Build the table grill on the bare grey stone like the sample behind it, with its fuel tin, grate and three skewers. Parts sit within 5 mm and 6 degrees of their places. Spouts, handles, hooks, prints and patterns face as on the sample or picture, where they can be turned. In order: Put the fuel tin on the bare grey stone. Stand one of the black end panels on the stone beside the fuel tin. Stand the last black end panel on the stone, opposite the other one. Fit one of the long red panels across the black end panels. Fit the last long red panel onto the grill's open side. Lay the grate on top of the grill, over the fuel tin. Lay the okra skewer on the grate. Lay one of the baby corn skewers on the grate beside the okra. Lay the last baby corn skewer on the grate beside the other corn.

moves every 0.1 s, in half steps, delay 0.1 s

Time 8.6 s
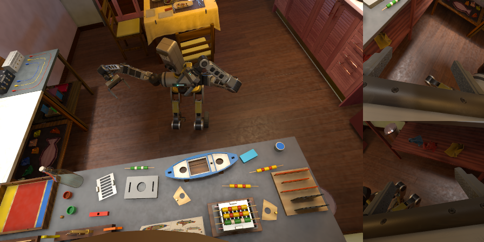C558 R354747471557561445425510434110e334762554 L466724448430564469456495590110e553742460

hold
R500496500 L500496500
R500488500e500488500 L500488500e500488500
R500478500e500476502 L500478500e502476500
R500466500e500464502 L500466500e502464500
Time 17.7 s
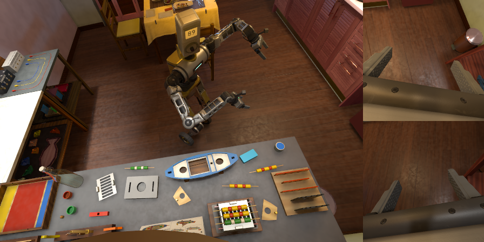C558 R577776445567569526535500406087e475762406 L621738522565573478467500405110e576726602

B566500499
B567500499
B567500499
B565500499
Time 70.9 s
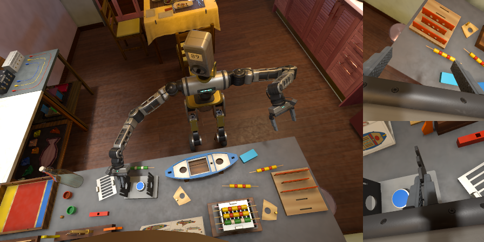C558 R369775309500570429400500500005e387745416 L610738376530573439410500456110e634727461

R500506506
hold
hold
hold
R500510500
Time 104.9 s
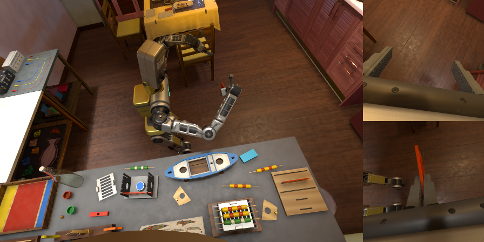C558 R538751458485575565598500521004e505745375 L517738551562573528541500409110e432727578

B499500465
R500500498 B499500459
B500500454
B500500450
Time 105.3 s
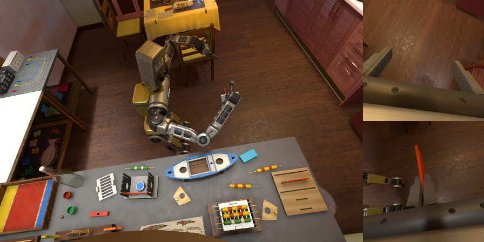C558 R538751444493575566599500510004e496745367 L528738538565573521531500405110e445727576

B500500445
L500500498 B500500440
B500500436
R500500498 B500500432
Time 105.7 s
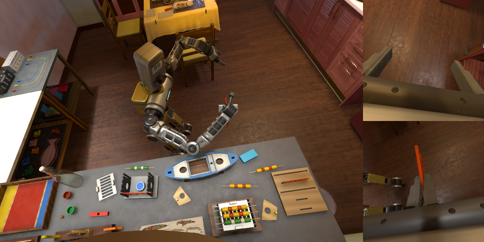C558 R536751423504575566600500493004e482745354 L543738517567573510514500401110e467727569

B500500429
B500500426
B500500423
B500500421
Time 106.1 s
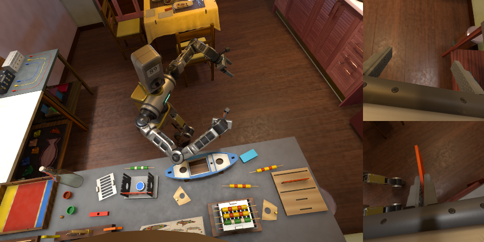C558 R527751397519575564596500471004e460745342 L555738488568573495492500400110e492727555

B500500419
B500500417
B500500416
B500500415
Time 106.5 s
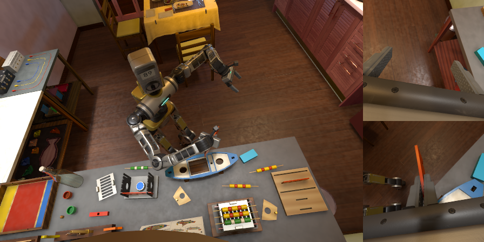C558 R511751371534575557586500448004e433745335 L561738452564573478467500405110e516727534

B500500415
B500500415
B500500416
B500500417
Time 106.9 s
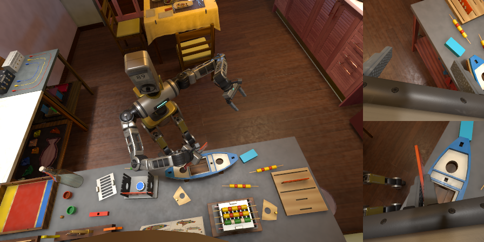C558 R489751349548575546569500428004e404745334 L557738415557573462444500417110e535727505

B500500419
B500500420
B500500422
B500500425
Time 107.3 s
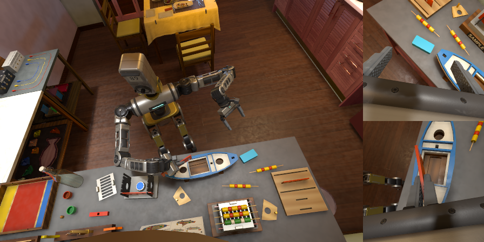C558 R462751334558575533550500413004e376745341 L545738381545573449425500433110e545727474

B500500428
B500500431
B500500435
B500500439
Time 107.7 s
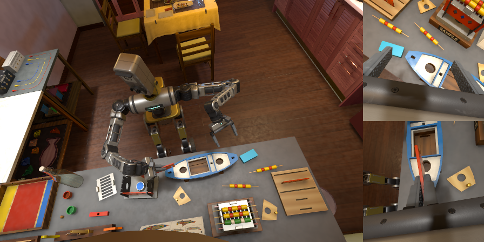C558 R436751327564575520530500404004e353745353 L527738355534573441413500451110e548727445

B500500444
B500500448
B500500453
B500500458
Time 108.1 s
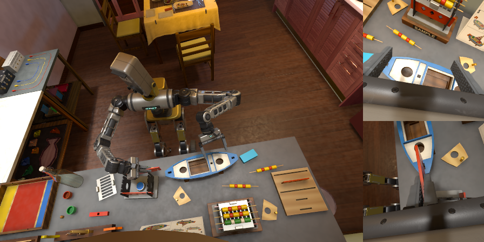C558 R416751325566575509513500401004e338745365 L510738338523573436406500466110e545727422

R502498500 L502500502 B500500464
B500500469
B500500474
B500500480
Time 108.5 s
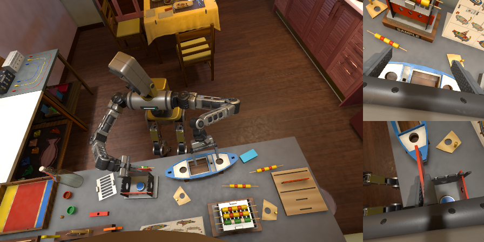C558 R403751326567575502503500400004e329745375 L499738329516573434403500477110e542727408

B500500487
R502500500 L502500500 B500500493
hold
hold
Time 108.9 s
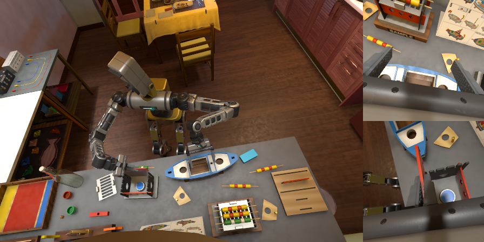C558 R399751327567575500499500400004e326745378 L494738326514573433402500480110e540727402

R500514496
R500530492500498500500
R500534492500496500500
R502528494
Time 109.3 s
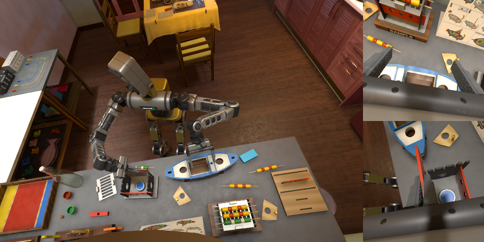C558 R399755326567574501500501400004e326746379 L495738326514573433402500480110e540727402

R500516498
hold
hold
hold
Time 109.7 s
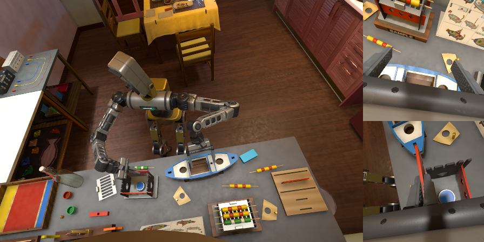C558 R399758325567575501501500400004e327748379 L495738326514573433402500480110e540727402

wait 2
R500516498498500500500
R500532498498500498500
R500538498
R500538500
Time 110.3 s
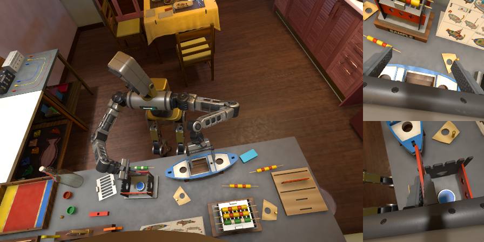C558 R399763325567574500501500400004e326750380 L494738326514573433402500480110e540727402

R500538500
R500538500
R500540500
R500544500
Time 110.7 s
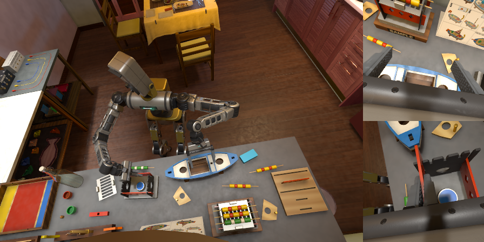C558 R399771325567574500501500400004e326754381 L494738326514573433402500480110e540727402

R500542500
R500536498
R500532498
R500530498
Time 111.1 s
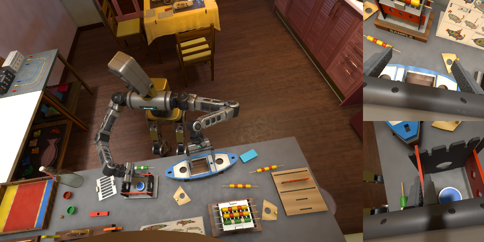C558 R399780325567574500501500400004e326758383 L494738326514573433402500480110e540727402

R500528498
R500526500
R500516500
hold
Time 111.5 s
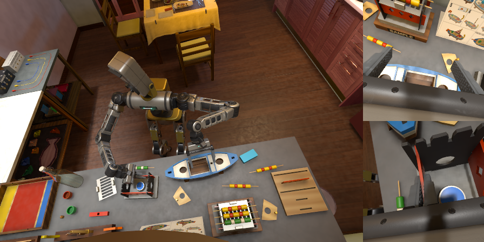C558 R399785325567574500501499400004e326761384 L494738326514573433402500480110e540727402

hold
R500504498500500500518
hold
hold
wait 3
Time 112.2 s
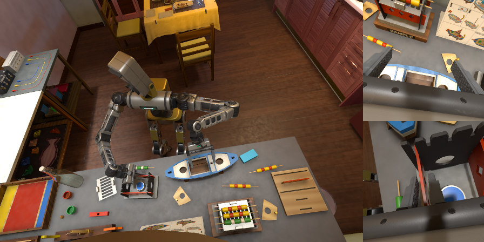C558 R399786325567574500501499400022e326761384 L494738326514573433402500480110e540727402

R500496502
R498478500
R496458500
R496440500
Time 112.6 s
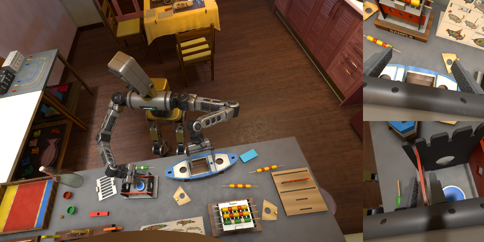C558 R399784325567574500501499400022e326760384 L494738326514573433402500480110e540727402

R496430502
R490418500500504500500
R482418500500510500504
R464442499500520498500
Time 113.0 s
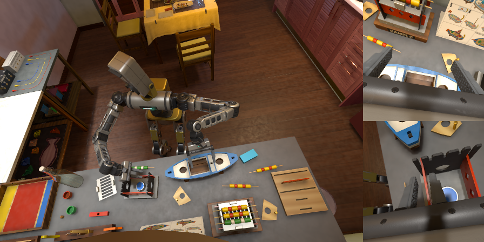C558 R398769325567574499499499400022e324753382 L495738326514573433402500480110e540727402

R448474499500530498503
R438494497500534498500
R438500497500534498503
R440500497500534498500
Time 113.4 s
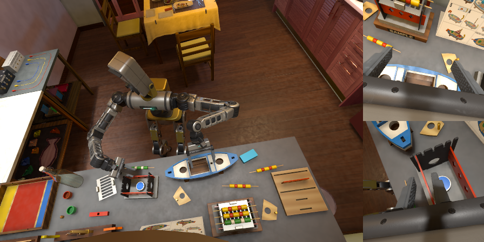C558 R388761324566574485479499402029e316751387 L494738326514573433402500480110e540727402

R438500497500534498500
R438500499500534498500
R438500499500534498504
R438500497500534498500
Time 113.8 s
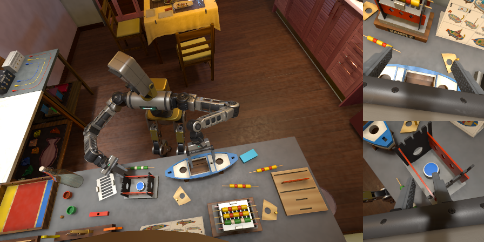C558 R374761324561573469455500411032e306752396 L494738326514573433402500480110e540727402

R438500497500534498500
R438500499498534500500
R438500499498532500500
R438500499500534498500
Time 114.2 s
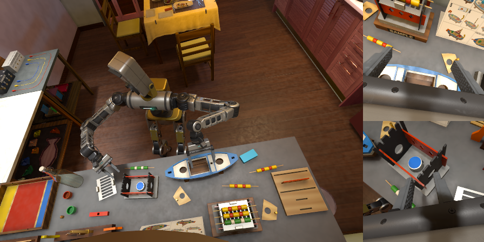C558 R360761323552572453433500426036e299751406 L494738326514573433402500480110e540727402

R436502499500534498500
R436500499498534500500
R436506499498532500500
R442526501500530500500
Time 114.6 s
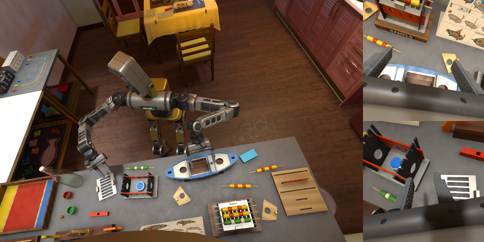C558 R346761323539571441417500445036e294749414 L494738326514573433402500480110e540727402

R450550501500526500500
R472576500500516500500
R490594498
R500600498
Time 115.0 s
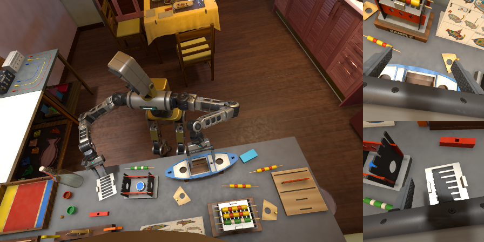C558 R336771323528570435408500461036e291751422 L494738326514573433402500480110e540727402

R502592500
R500570502
R500546500
R500524500
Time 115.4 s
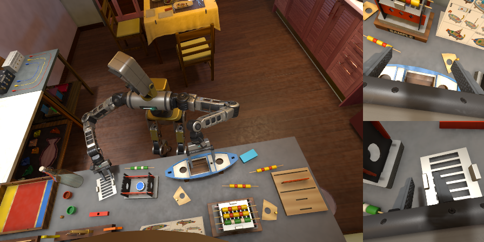C558 R336790323527570435408500461036e292756425 L494738326514573433402500480110e540727402

hold
hold
R500500500
R502502498
R506518492
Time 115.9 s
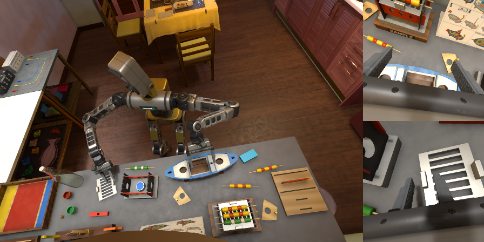C558 R336793323527571435408500461036e293757425 L494738326514573433402500480110e540727402

R510534484500502500500
R508540486
R506532490
R502518496
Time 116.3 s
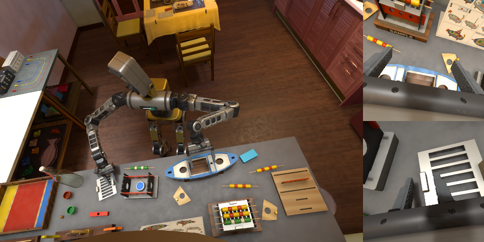C558 R338800320527571434407500462036e295761423 L494738326514573433402500480110e540727402

hold
hold
R500500500500500500464
hold
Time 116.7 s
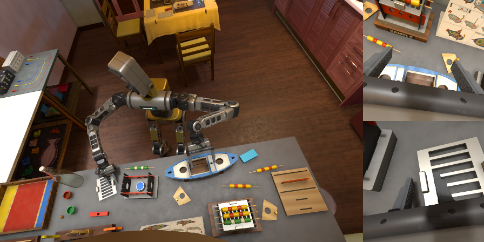C558 R338802320527570434407500462033e296762422 L494738326514573433402500480110e540727402

hold
hold
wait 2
R500478500
R500452500
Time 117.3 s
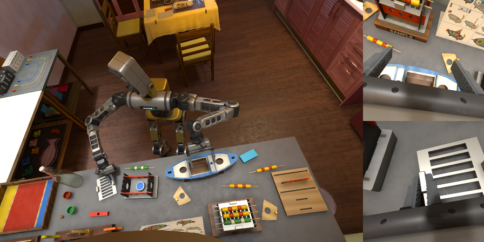C558 R338802320527571435407500462011e296762422 L494738326514573433402500480110e540727402

R498422498
R500404500
R500394500
R500392500
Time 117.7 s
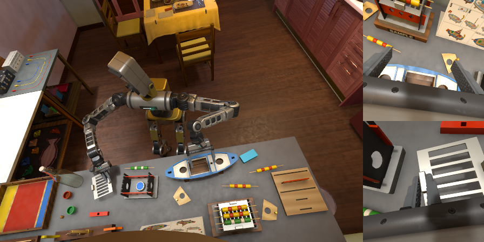C558 R338784320527571435407500462011e294757421 L494738326514573433402500480110e540727402

R500392500
R502394500
R514408500500492500500
R528426502500482500500
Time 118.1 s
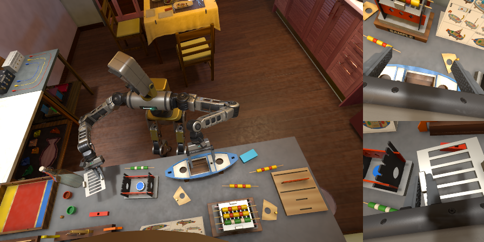C558 R338761320527571435408500462011e293750416 L494738326514573433402500480110e540727402

R544456503498472500500
R552482503498466502500
R558496503498464502500
R558498505500464500500
